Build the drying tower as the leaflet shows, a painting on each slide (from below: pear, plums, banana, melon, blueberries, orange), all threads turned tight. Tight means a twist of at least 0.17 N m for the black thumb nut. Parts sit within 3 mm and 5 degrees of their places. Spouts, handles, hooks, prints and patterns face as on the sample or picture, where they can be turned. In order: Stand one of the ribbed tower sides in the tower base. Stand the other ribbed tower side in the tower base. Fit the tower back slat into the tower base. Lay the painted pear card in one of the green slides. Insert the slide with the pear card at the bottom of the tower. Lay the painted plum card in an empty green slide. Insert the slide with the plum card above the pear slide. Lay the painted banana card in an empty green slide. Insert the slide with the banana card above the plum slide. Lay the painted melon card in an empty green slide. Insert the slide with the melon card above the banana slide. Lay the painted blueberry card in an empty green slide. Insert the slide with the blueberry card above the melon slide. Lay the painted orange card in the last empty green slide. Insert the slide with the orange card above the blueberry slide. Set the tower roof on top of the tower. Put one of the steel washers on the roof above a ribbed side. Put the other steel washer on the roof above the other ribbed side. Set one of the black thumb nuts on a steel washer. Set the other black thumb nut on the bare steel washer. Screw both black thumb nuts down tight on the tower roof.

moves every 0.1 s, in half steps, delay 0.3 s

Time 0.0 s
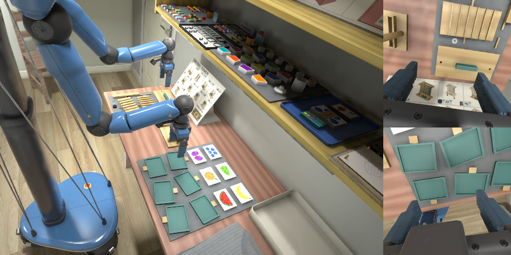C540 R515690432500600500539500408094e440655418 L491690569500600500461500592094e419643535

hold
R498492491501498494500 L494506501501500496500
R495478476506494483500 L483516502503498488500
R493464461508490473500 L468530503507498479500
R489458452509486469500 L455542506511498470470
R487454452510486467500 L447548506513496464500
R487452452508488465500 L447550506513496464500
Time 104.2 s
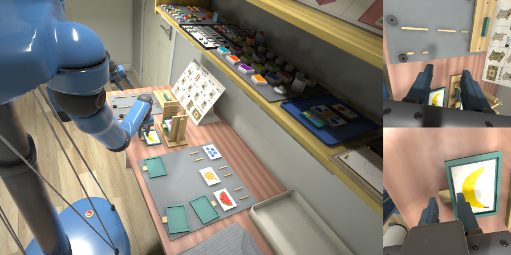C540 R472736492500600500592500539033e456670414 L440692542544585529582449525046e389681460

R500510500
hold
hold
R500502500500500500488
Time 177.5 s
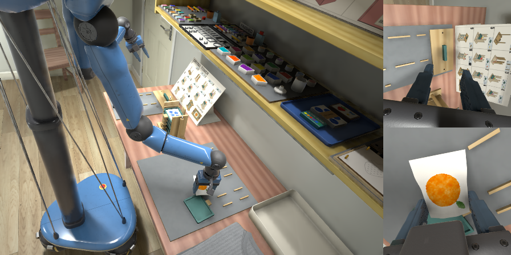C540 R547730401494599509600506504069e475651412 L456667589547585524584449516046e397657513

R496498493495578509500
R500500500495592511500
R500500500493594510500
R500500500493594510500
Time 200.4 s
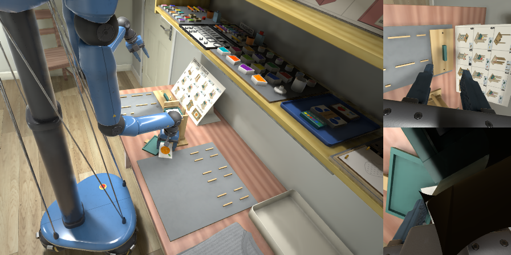C540 R504738476492599511599507507071e450656421 L456667589547585524584449516046e397657513

R500500500
hold
hold
R498490499
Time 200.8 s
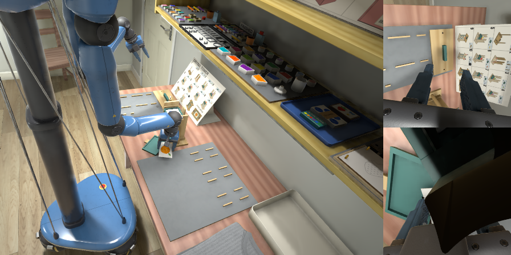C540 R504738476492599511599507507068e450656421 L456667589547585524584449516046e397657513

R495482496
R490480497500504500500
R487482500501510498500
R485488508501516496500
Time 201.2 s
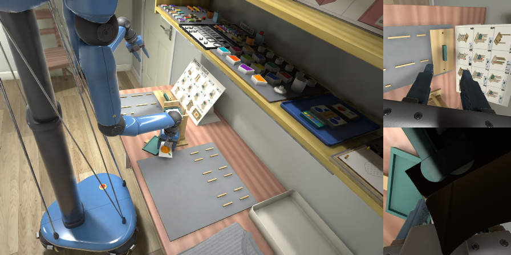C540 R504736476492599512599507507068e449656420 L456667589547585524584449516046e397657513

R484496512504522495500
R483498514504524493500
R481500513504524493500
R481500513504524493500
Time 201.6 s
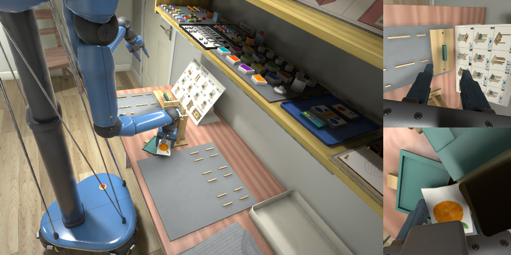C540 R501733477496599514600505495068e446657417 L456667589547585524584449516046e397657513

R482500511504524493500
R481498513504524493500
R481500513504524493500
R481500513504524493500
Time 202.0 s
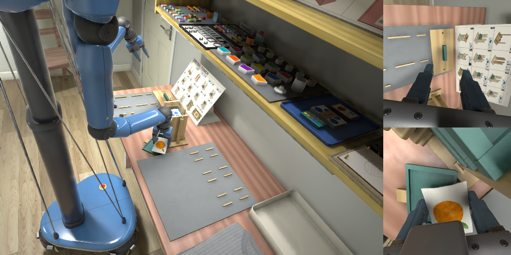C540 R497733480503599516598500479068e442656413 L456667589547585524584449516046e397657513

R484500512502524494500
R489500507501518496500
R493498504503510497500
R495498503
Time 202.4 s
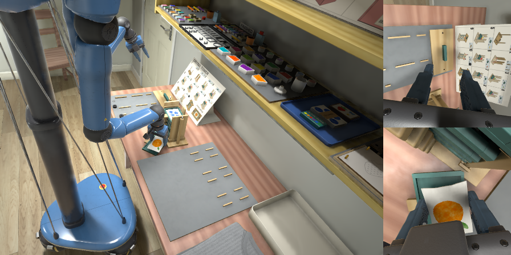C540 R493733483513598517591495459068e440656410 L456667589547585524584449516046e397657513

hold
hold
R501508502
R503514505
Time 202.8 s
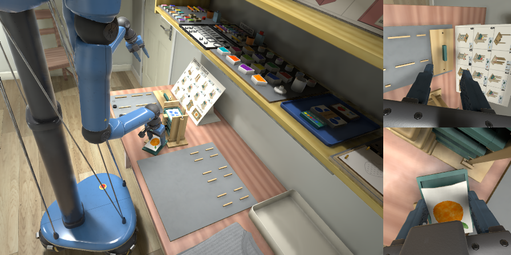C540 R492733484515597517589494454068e440656409 L456667589547585524584449516046e397657513

R503516503
R500514500498502499507
R500508500
R500502500500500500500
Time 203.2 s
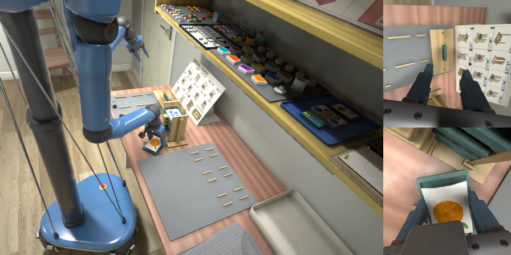C540 R492735484515597517589494455068e441656410 L456667589547585524584449516046e397657513

hold
hold
hold
hold
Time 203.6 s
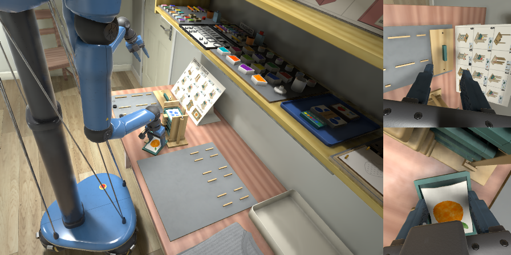C540 R492737484515597517589494454075e441656410 L456667589547585524584449516046e397657513

hold
R484484504495500503460
R466470508490500505460
R442482512485502508460
R429502512480502511500
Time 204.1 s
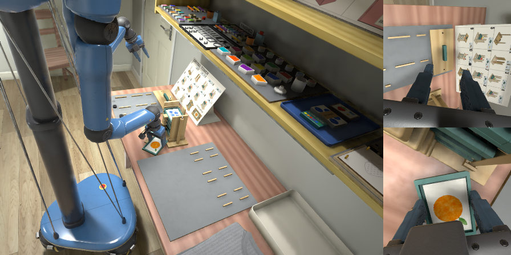C540 R490734485514598514589494454075e441656410 L456667589547585524584449516046e397657513

R451506508485500508460
R484502504494500505473
hold
R500500500
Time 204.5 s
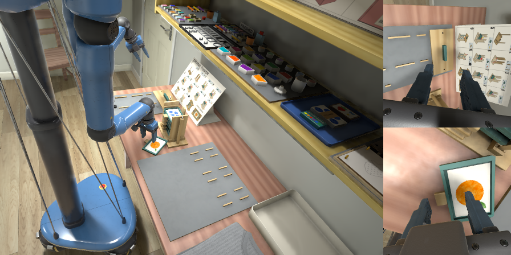C540 R479734487509600503589493454044e444656413 L456667589547585524584449516046e397657513

hold
hold
hold
R499514502
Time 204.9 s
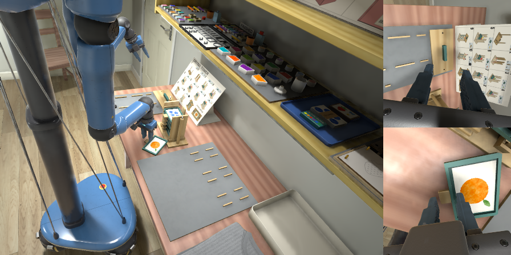C540 R479734487508600503589494454031e444656413 L456667589547585524584449516046e397657513

R498526501501500498500
R498526499
R500520500
R500512500
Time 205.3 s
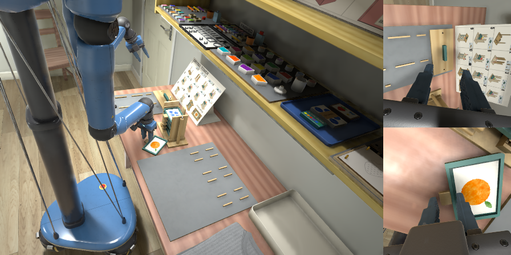C540 R478737487509600503589494454031e444657414 L456667589547585524584449516046e397657513

hold
hold
R500500500502498501489
hold
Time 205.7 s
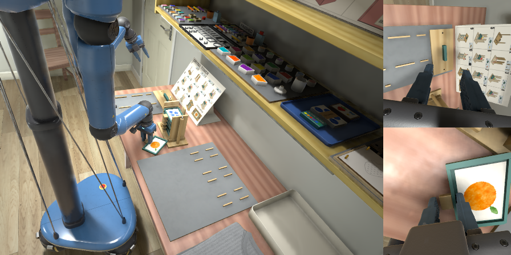C540 R478739487509600503589493454031e445657414 L456667589547585524584449516046e397657513

R500500500500500500500
hold
hold
hold
R500502500499500502494
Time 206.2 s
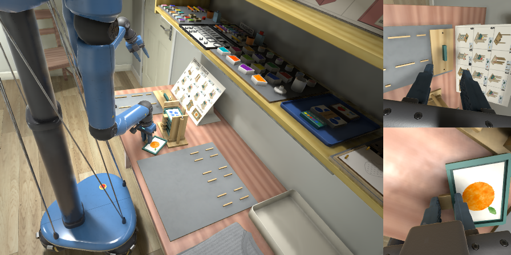C540 R478739487509600504589493454025e444657414 L456667589547585524584449516046e397657513

hold
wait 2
R487484494
R474464490499496502500
R467446490500486500500
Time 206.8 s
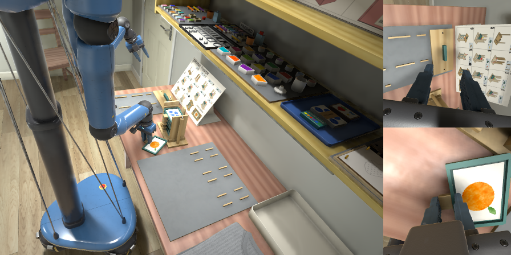C540 R478739487509600503589494454025e444657414 L456667589547585524584449516046e397657513

R462434493498474501500
R465430498497466503500
R472432502497462503500
R481438509497462503500
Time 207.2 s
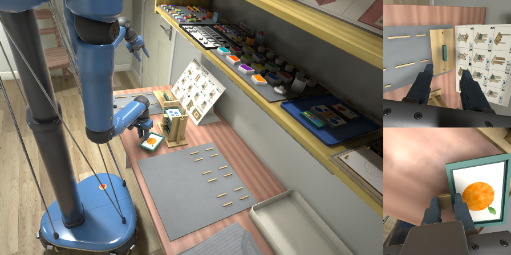C540 R470726485508600504594494468025e443656408 L456667589547585524584449516046e397657513

R490442514495462503500
R493442515495462503500
R495442515497462503500
R505446518497464503500
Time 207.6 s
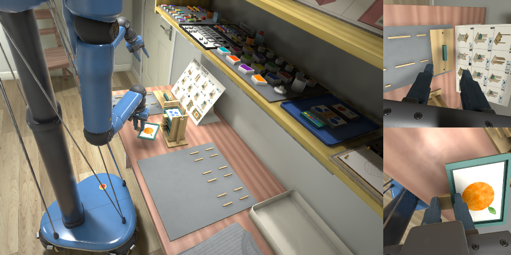C540 R467712487504600503600496497025e443656408 L456667589547585524584449516046e397657513

R517450520497464503500
R530452524497462503500
R539458524495466503500
R540480521498478501500
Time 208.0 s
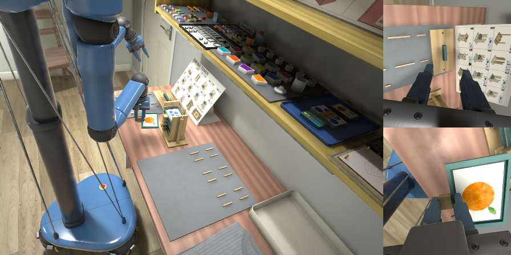C540 R469701491501600502597499525025e445657414 L456667589547585524584449516046e397657513

R533502516500490500500
R519506508
hold
hold
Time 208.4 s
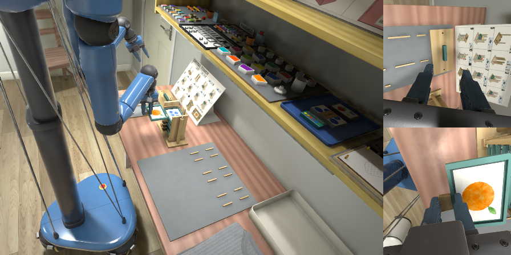C540 R477697495499600500592500539025e448656423 L456667589547585524584449516046e397657513

R498500499
hold
R503500503499498502500
R505500504501498504500
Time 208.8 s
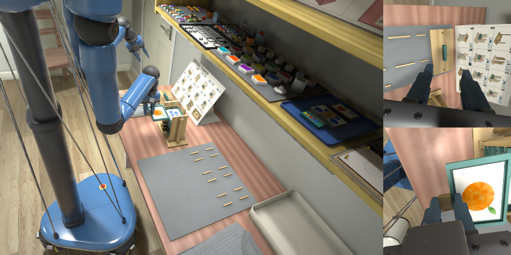C540 R477697495500600500592500539025e448656423 L456667589547585524584449516046e397657513

R505498504502500507500
R509498505503500505500
R531498514
R554500523
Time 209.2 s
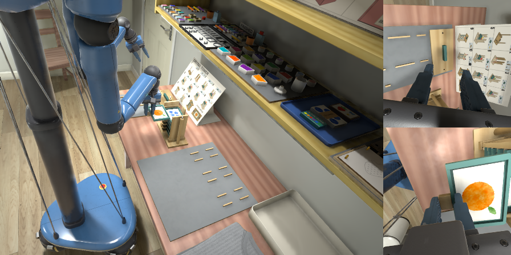C540 R478697496496600501592503540025e449656424 L456667589547585524584449516046e397657513

R567500527
R570500530500500500500
R563500528
R550500522
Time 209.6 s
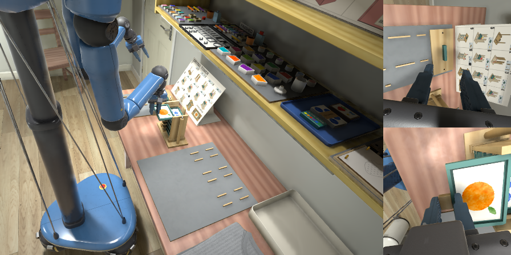C540 R490697501495600501592504540025e453655431 L456667589547585524584449516046e397657513

R528498511
hold
R500498500
hold
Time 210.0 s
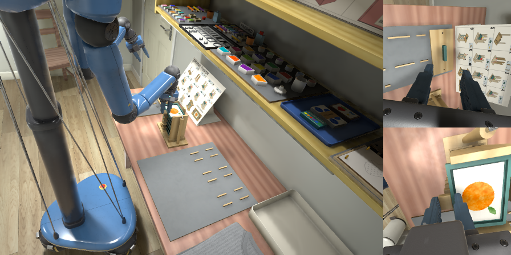C540 R499698505495600501592504540025e459653438 L456667589547585524584449516046e397657513

L502502501500498500500
R502502501 L508508502497486497500
R504504501500500500510 L511516504493472496500
R502502501500500500506 L513520504491466495500
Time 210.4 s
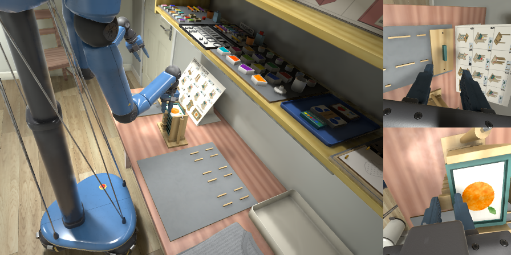C540 R499698505496600502592504540025e459653438 L456667589547585524584449517046e397657513

L516522503491464495500
R498490499 L514524502492464493500
R495480496 L514522502492464493500
R471482485 L513522504491464495500
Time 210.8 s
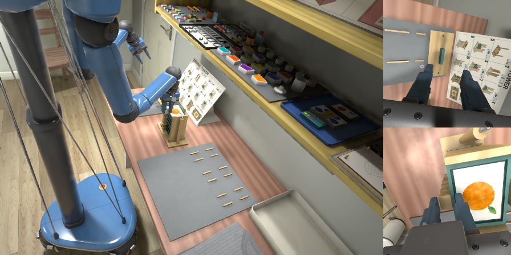C540 R499698505495600501592504540035e459653438 L460672590543585531574447543046e396657511

R451490470501502498500 L515522505491464495500
R470486447504508495500 L516520503492464493500
R505478428509514492500 L514520502492464493500
R535474419510518488500 L515522500491464495500
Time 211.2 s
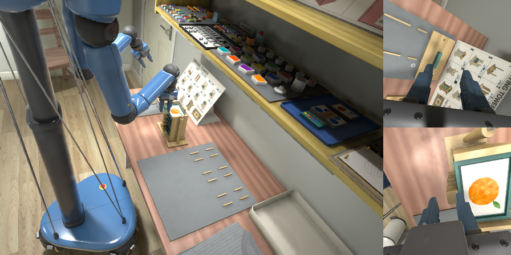C540 R494695502496600502592503539031e456654434 L463677591538586535559448562046e395657511

R552472413510518486500 L515522500491464495500
R559472411512520487500 L514522502492462493500
R559472411510520486500 L515522505492462493483
R559470411510520486500 L516522503491464495500
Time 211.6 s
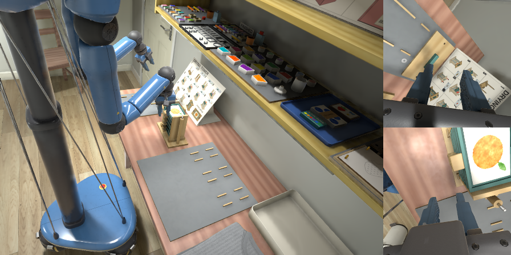C540 R499689485505599509596492528031e448656421 L466682591531586540537451579046e396657513

R559470411511522485500 L514522502491464495500
R559470411511522485500 L512524502492464493500
R559470409510520486500 L514522502492464493500
R559470409510520486500 L514522502491464495500
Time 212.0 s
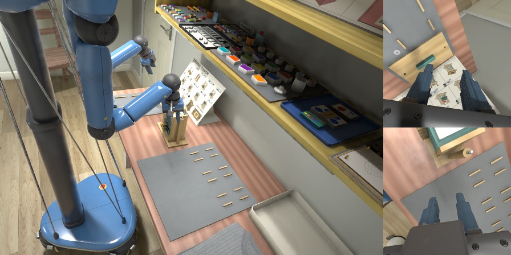C540 R512682465517597517598481511031e441656414 L469687592523588542510455589045e399657515

R559470409511520485500 L515522500491464495500
R561468410511522485500 L515524500491464495500
R561468410511522485500 L515524500490464493500
R562470408510520486500 L514522502492464493500
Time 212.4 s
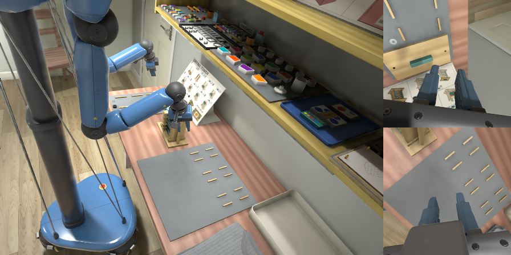C540 R525676445530593522595470494031e437656415 L472692592515590541483461591029e403656518

R559470411509520486500 L515522500491464495500
R543478434507516490500 L515522498491464495500
R527486460504510493500 L515522500492464493500
R512492481 L515522500492464493500
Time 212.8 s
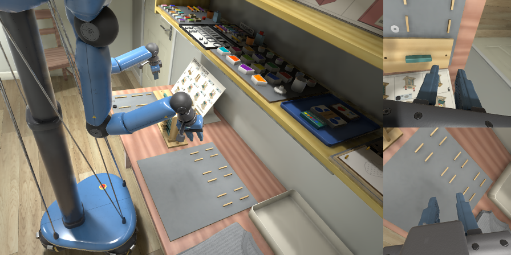C540 R539668423545586524588461474031e443657417 L476698593507592538453470583029e408656522

R504496495 L515522500492464493500
L515522500491464495500
R500500500 L515522500489464495500
L515522500490464493500
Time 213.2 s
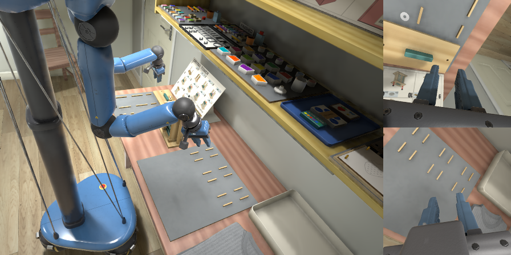C540 R541667419547585524587460471031e445657417 L479703593502594533430477568029e414654525

L515524498492464493500
L517522499491464495500
R500500500 L515522498491464495500
L515522500492464493500
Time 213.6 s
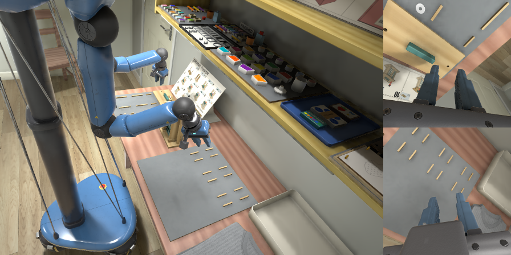C540 R541667419547585523587460471031e445657417 L483709593497597526413485547029e419652530

L516522501492464493500
L517522499491464495500
L517522499492464493500
L517522499492464493500
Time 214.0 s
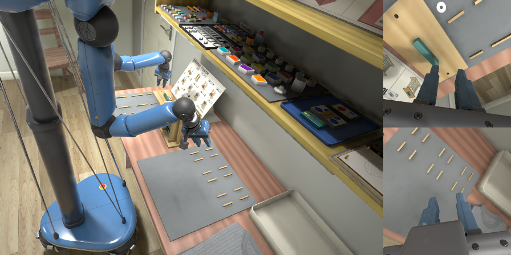C540 R541667419547585523587460471031e445657417 L486713593496598519404491525029e425650534

L517522499491464495500
L517520499492464493500
L517520499492464493500
L516522501491464495500
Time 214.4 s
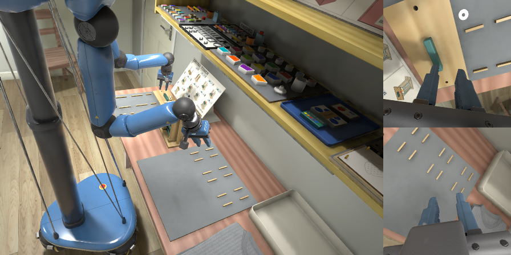C540 R541667419547585524587460471031e445657417 L490719592495599510400496494029e430647538

L517522499492464493500
L517520499492468493500
L515516500493472496500
L508508500497484497500
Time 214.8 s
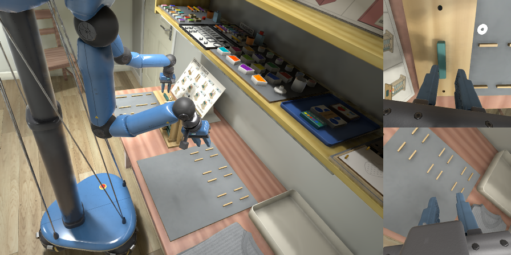C540 R541667419547585523587460471031e445657417 L494723592498600504405499470029e434643543

hold
hold
L500498500500500500500
hold
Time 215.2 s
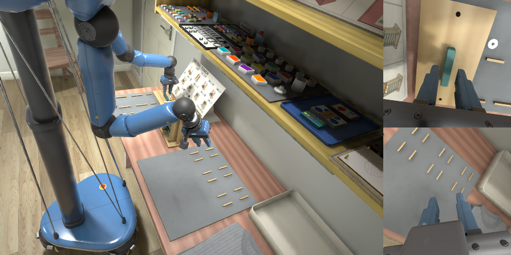C540 R541667419547585523587460471031e445657417 L496726592500600501409500457029e437641545

L500502500
L498512499498500499500
L498524501
L499538504
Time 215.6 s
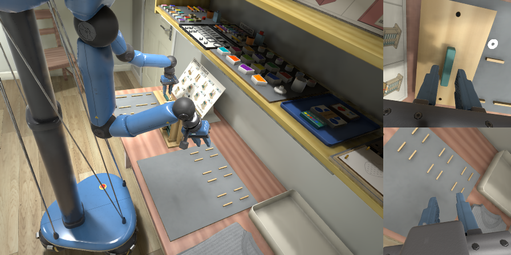C540 R541667419547585524587460471031e445657417 L496726592500600500410500457029e437641545

L499546502
L500528500
L500508500
hold
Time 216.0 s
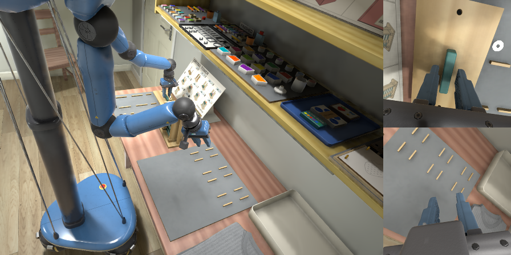C540 R541667419547585524587460471031e445657417 L495734593500600500410500457029e441637549

L498498499500500500479
hold
hold
hold
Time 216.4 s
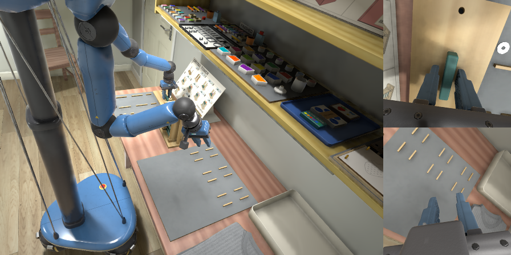C540 R541667419547585524587460471031e445657417 L496735593500600500410500457029e441637549

hold
hold
hold
hold
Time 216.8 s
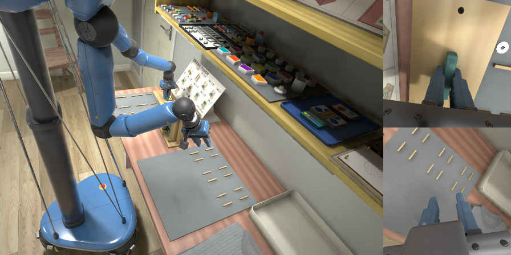C540 R541667419547585523587460471031e445657417 L495735593500600500410500457015e441637549

L501476498
L501456498
L500466500
L498486499
L498496499
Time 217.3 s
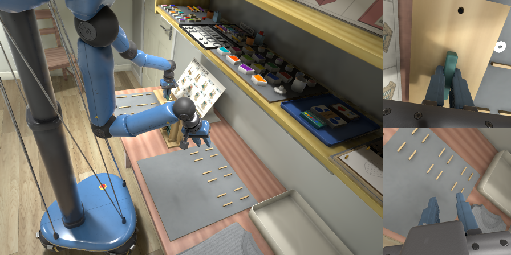C540 R541667419547585523587460471031e445657417 L496729593500600500410500457015e438640546

hold
hold
hold
L500498500 B497502498
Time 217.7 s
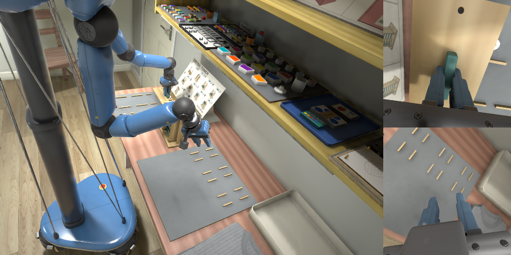C540 R541667419547585523587460471031e445657417 L495729592500600500410500457015e438640546

B487506493
B475513486
B465519480
B459522477
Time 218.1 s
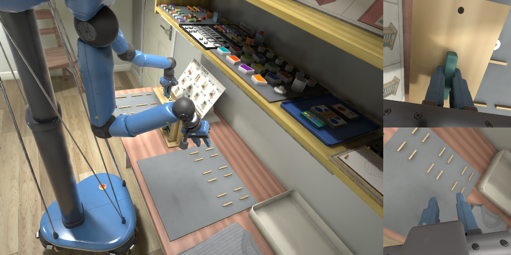C540 R538668417547585523587460470031e442657417 L495729591499600499409499459015e436640546

B459521478
B464519481
B474514485
B488507492
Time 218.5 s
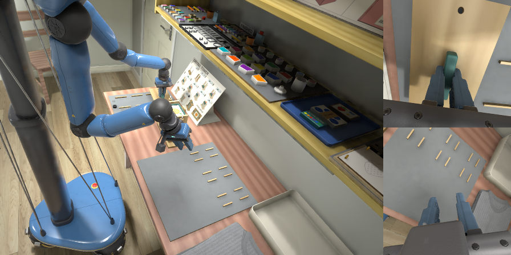C540 R516667410549585520584459465031e421657415 L483728586500600500407500464015e423640544

hold
hold
L506502499500500502500
hold
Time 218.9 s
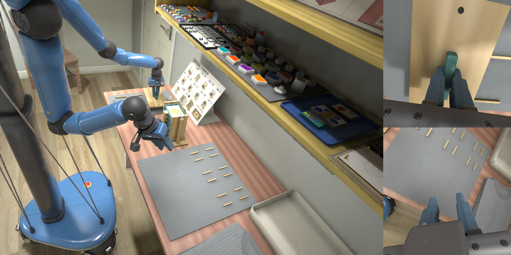C540 R507667407550585518583459463031e411657415 L479729584500600500406500467015e417640544

hold
hold
hold
hold
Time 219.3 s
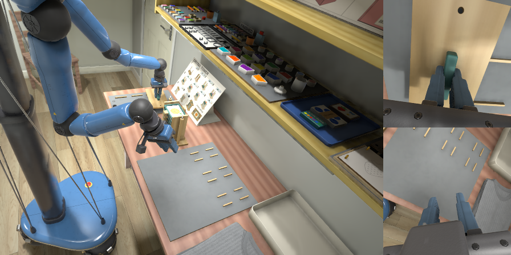C540 R508667407549585519584460463031e412657415 L480729584499600499406499467015e418640544

hold
L505494497500502500500
L505462485500514500500
L507428473500526500500
